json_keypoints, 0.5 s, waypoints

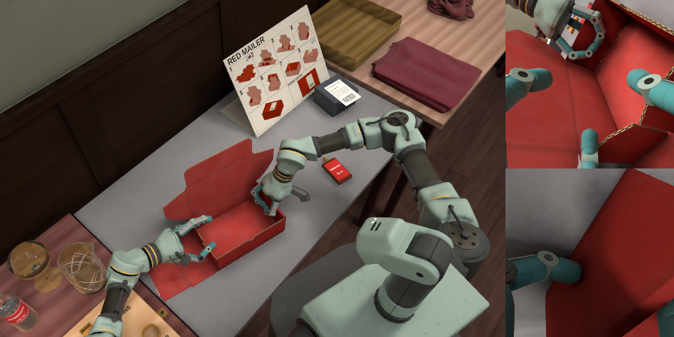R 505 -70 29, 4 32 -95, -5 95 32, 8, tips 0 -17 132, 6 7 130, -8 7 129. L 498 141 109, 8 -96 -26, -86 6 -51, 75, tips 0 45 147, 39 -23 147, -39 -23 147. Base. Camera -65 337 1185, 50 -32 -81, -54 -84 0
{"right": {"points": [500.0, -107.9, 142.9, 505.5, -82.9, 24.8, 504.1, -56.3, 33.7], "thumb": [0.0, -16.9, 131.6], "index": [5.6, 6.7, 129.8], "middle": [-7.8, 7.0, 128.7]}, "left": {"points": [488.3, 256.2, 139.7, 457.1, 143.8, 84.8, 538.5, 137.6, 132.7], "thumb": [0.0, 45.3, 146.5], "index": [39.3, -22.6, 146.8], "middle": [-39.4, -22.7, 146.8]}, "base": [0.0, 0.0, 0.000]}

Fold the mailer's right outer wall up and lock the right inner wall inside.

{"right": {"points": [500.0, -106.8, 118.9, 505.0, -77.0, 2.3, 503.9, -58.1, 8.8], "thumb": [0.0, -3.4, 123.8], "index": [-5.1, -3.4, 118.5], "middle": [1.4, -0.9, 120.6]}, "left": {"points": [487.8, 256.7, 158.3, 449.8, 144.7, 101.3, 543.1, 137.7, 152.8], "thumb": [0.0, 45.9, 146.6], "index": [39.6, -22.9, 147.1], "middle": [-59.6, -14.1, 145.0]}, "base": [0.1, 0.0, 0.000]}
